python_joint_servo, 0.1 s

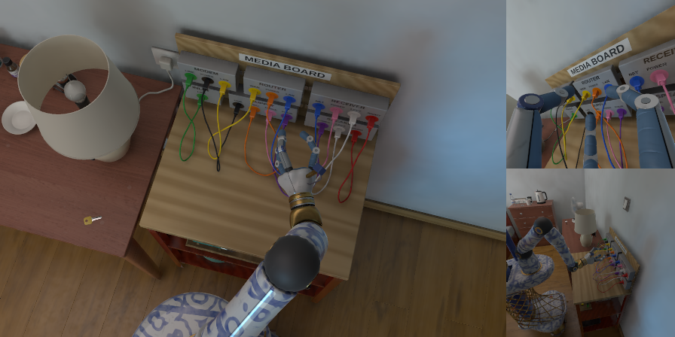R joints 39 41 7 124 -52 -76 159, 612 -129 1013, 96 28 0, 14 -48 -86, 54, tips 0 -36 147, 30 17 147, -30 17 147. Torso joints 522. Base. Camera 92 -105 2248, 33 4 -94, 12 -99 0
arm.servo_j([0.678, 0.710, 0.124, 2.161, -0.899, -1.334, 2.776])
arm.gripper.move(0.054)
arm.move_thumb(0.000, -0.036, 0.147)
arm.move_index(0.030, 0.017, 0.147)
arm.move_middle(-0.030, 0.017, 0.147)
torso.move(0.522)
base.move(0.000, 0.000, 0.000)

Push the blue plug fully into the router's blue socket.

arm.servo_j([0.709, 0.597, 0.122, 2.281, -0.926, -1.355, 2.785])
arm.gripper.move(0.059)
arm.move_thumb(0.000, -0.037, 0.147)
arm.move_index(0.033, 0.019, 0.147)
arm.move_middle(-0.033, 0.019, 0.147)
